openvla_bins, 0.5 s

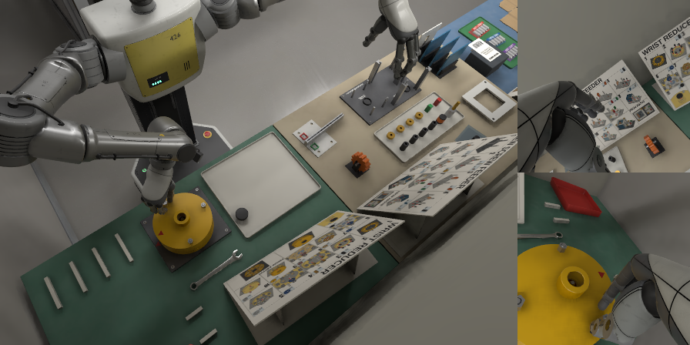R -266 94 1001, -4 46 89, -36 82 -45, 8, tips 16 32 135, 17 65 135, 7 47 80, -11 43 71. L 308 -287 865, -4 46 89, -60 -72 35, 104, tips 9 10 133, 25 -112 135, 7 -113 135, -11 -113 131. Base. Camera 1025, 4 -46 -88

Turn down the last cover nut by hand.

109 125 128 128 128 128 12 128 128 128 128 128 128 128 128 128 128 128 128 127 127 128 128 128 128 255 128 128 128 128 128 128 128 128 128 128 128 128 128 128 128
